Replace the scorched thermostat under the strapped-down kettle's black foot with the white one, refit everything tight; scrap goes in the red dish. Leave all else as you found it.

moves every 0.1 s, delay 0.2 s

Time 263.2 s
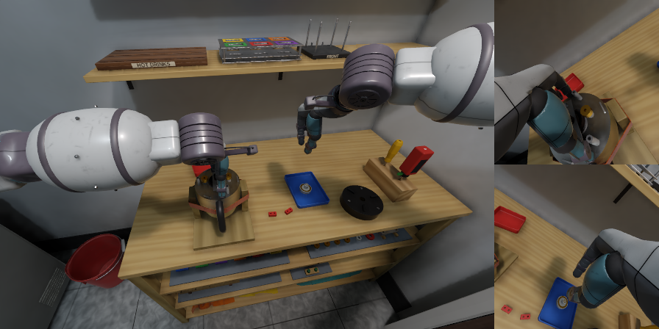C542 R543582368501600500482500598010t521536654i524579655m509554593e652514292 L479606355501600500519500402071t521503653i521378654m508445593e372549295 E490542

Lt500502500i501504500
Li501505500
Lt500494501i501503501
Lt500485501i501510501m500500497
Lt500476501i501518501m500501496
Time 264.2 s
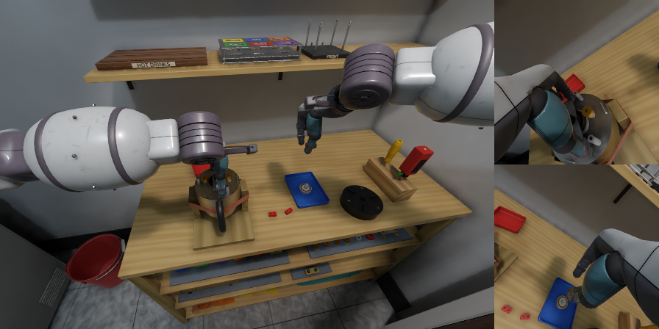C542 R543582369501600500482500598010t521536654i524579655m509554593e652514292 L479605355501600501519501402059t522498653i522390655m508446589e372548295 E490542

L500496501
L500494501m500500496
L500491500
L500489500m500500497
L500488501m500499497
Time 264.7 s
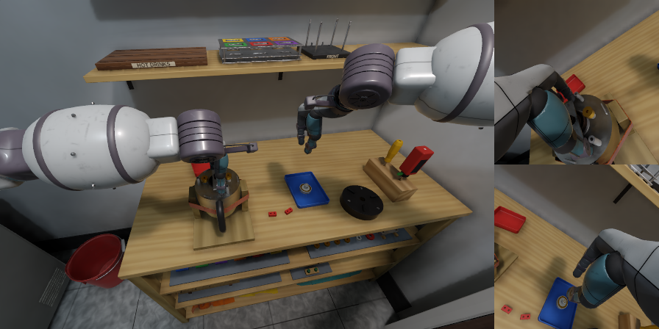C542 R543582369501600500482500598010t521536654i524579655m509554593e652514292 L479603355501600501519501402060t522498653i521390655m508446583e372548295 E490542

L500488501
L500491500
hold
L500499500
hold
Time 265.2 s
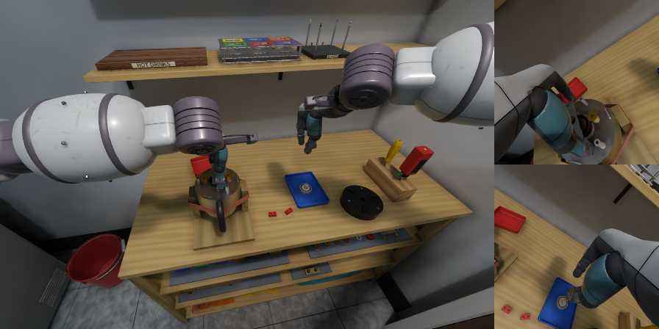C542 R543582369501600500482500598010t521536654i524579655m509554593e652514292 L479598355501600501519501402060t522497653i521390655m508445579e372545296 E490542

hold
R487502497t500499500i499502500 L496490499e496491497
R473504494 L489480498e490485492
R458505491501500500500 L470479496e476487478
R449507490 L451487493499500500500e465493464
R443508488501500500500i500500499 L439490492e457495452
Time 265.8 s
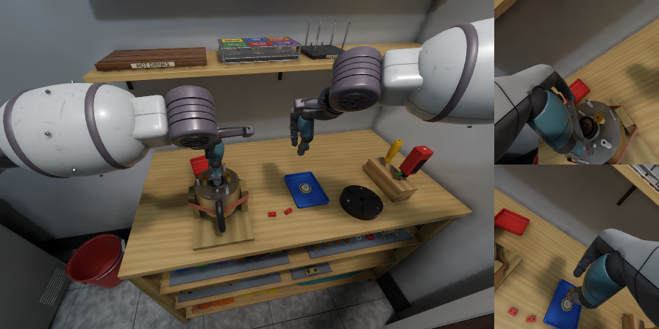C542 R536583367501600500482500598012t521535654i523581655m509554593e648512296 L476593354500600501518501402060t522497653i521390655m508445579e369542294 E490542

R441508487501500501500 L436490492e457495446
R442509487501500501500 L437490491e459496443
R444508488502500501500i500501500 L438489491e465496443
R444508488 L440490491e470495444
R444508488 L443490492499500501500
